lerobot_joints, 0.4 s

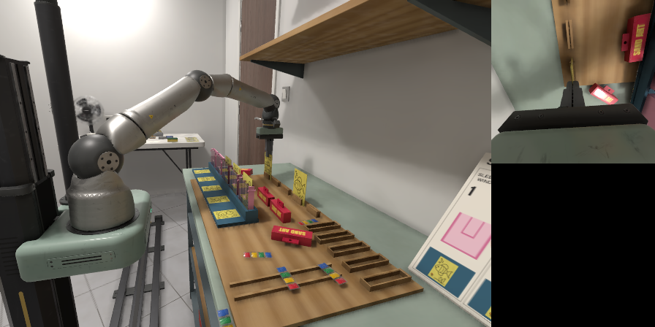R joints -39 55 -20 51 16 76 112, 631 352 121, 1 -1 -100, -100 -3 -1, 0. Torso joints 460. Base. Camera 219 -665 364, 28 93 -26, 96 -28 3
{"j1.pos": -39.3, "j2.pos": 55.4, "j3.pos": -19.7, "j4.pos": 50.9, "j5.pos": 15.9, "j6.pos": 75.8, "j7.pos": 112.4, "grip.pos": 0, "t1.pos": 460.1, "forward.pos": 0.0, "left.pos": 0.0, "turn_left.pos": 0.0}

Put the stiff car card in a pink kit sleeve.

{"j1.pos": -39.6, "j2.pos": 52.2, "j3.pos": -20.1, "j4.pos": 48.4, "j5.pos": 15.2, "j6.pos": 81.4, "j7.pos": 113.2, "grip.pos": 0, "t1.pos": 460.2, "forward.pos": 0.0, "left.pos": 0.0, "turn_left.pos": 0.0}
